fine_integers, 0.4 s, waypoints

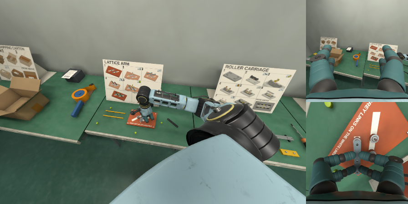R 413 -227 33, 0 0 -100, 99 -13 0, 4, tips 19 -9 109, 19 11 109, -19 11 109, -19 -9 109. L 377 376 540, 84 -55 -7, -55 -84 -1, 112, tips 19 66 131, 19 -66 131, -19 -66 131, -19 66 131. Base. Head -38 51. Camera 112 -46 628, 49 -39 -78, -62 -78 0
41269,-22726,3256,-23619,-20656,15,376,1857,-939,10894,1857,1057,10883,-1857,1066,10890,-1857,-943,10878,37667,37555,53989,19671,-5978,18388,11170,1857,6611,13103,1857,-6616,13100,-1857,-6616,13100,-1857,6615,13100,0,0,0,-6702,8924

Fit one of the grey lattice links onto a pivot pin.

41243,-22832,1915,-23619,-20657,20,75,1857,-635,10694,1857,592,10588,-1857,583,10586,-1857,-531,10606,37680,37550,53986,19667,-5986,18400,11170,1857,6612,13103,1857,-6616,13100,-1857,-6616,13100,-1857,6616,13100,-9,-2,10,-6694,8926
